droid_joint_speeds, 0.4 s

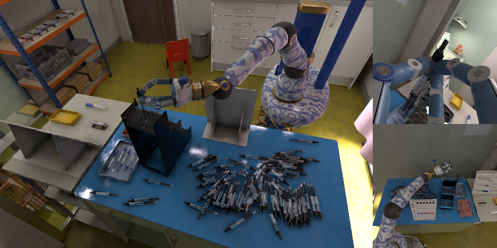R joints 24 37 0 69 -125 37 -142, 712 -429 439, 58 -81 10, -81 -59 0, 6, tips 0 -16 146, 7 5 144, -6 6 147. Torso joints 465. Base. Camera 1110 -71 858, -60 -33 -73, -41 91 -7

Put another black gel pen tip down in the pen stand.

[0.05, 0.05, 0.08, 0.12, -0.19, 0.12, 0.19, 1.00, 0.000, 0.000, 0.000, 0.000, 0.000, 0.000, 0.000, 0.000, 0.000, 0.000, 0.000, 0.000, 0.000]
